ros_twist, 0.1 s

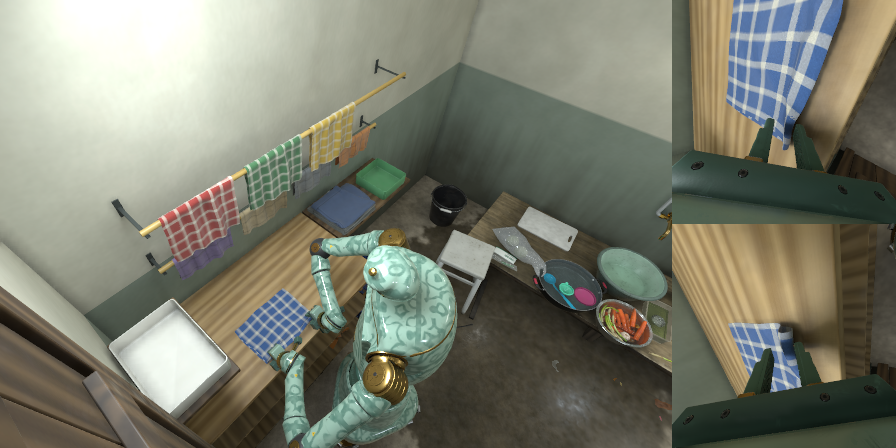R 345 -94 837, 53 -34 -78, -66 41 -63, 29. L 460 88 836, 52 -35 -78, -67 40 -63, 28. Base. Camera 188 573 2275, 7 -64 -76, -99 -16 4

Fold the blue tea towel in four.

right_twist: {linear: {x: -0.027, y: 0.019, z: 0.062}, angular: {x: 0.13, y: 0.19, z: 0.06}}
right_gripper: {position: 0.034}
left_twist: {linear: {x: -0.033, y: 0.031, z: 0.057}, angular: {x: 0.10, y: 0.33, z: 0.08}}
left_gripper: {position: 0.032}
cmd_vel: {linear: {x: 0.000, y: 0.000}, angular: {z: 0.00}}
